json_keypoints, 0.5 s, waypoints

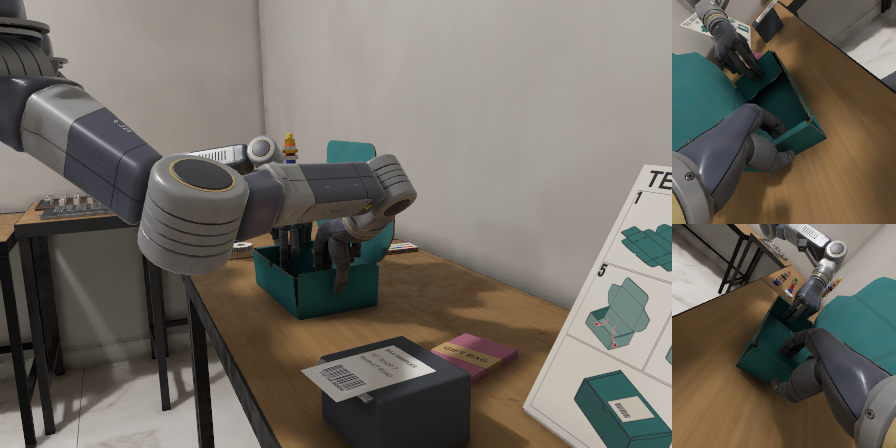R 515 -120 820, 0 25 -97, -3 97 25, 43, tips 15 25 124, 24 82 125, 6 83 125, -10 40 64, -22 39 58. L 503 107 798, 2 -1 -100, -8 100 -1, 7, tips 14 -33 124, 23 -54 124, 6 -54 124, -11 -44 55, -22 -42 51. Base. Camera 188 -967 1095, 36 91 -20, 93 -37 -3
{"right": {"points": [514.7, -150.2, 936.2, 515.9, -150.0, 812.2, 514.2, -89.5, 828.0], "thumb": [15.3, 25.2, 123.6], "index": [23.6, 82.2, 125.0], "middle": [6.2, 83.2, 125.1], "ring": [-9.8, 40.4, 64.5], "little": [-21.6, 39.3, 58.1]}, "left": {"points": [500.8, 108.5, 918.4, 501.7, 120.3, 798.3, 503.8, 93.9, 798.6], "thumb": [14.1, -32.7, 124.5], "index": [22.9, -54.1, 124.0], "middle": [6.3, -54.4, 124.2], "ring": [-10.6, -43.8, 54.9], "little": [-22.3, -41.5, 51.4]}, "base": [0.0, 0.0, 0.000]}

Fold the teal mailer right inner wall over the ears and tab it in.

{"right": {"points": [515.7, -146.7, 921.7, 516.5, -146.9, 798.5, 515.1, -92.9, 810.9], "thumb": [15.2, 27.2, 122.9], "index": [23.0, 76.9, 124.9], "middle": [6.2, 77.7, 124.9], "ring": [-9.8, 41.5, 61.5], "little": [-21.0, 40.1, 55.2]}, "left": {"points": [501.5, 110.4, 907.6, 499.8, 118.5, 787.4, 501.6, 98.5, 787.7], "thumb": [15.8, -44.0, 121.4], "index": [23.3, -54.0, 124.0], "middle": [6.3, -53.5, 123.9], "ring": [-10.8, -43.7, 55.9], "little": [-21.6, -40.9, 51.5]}}
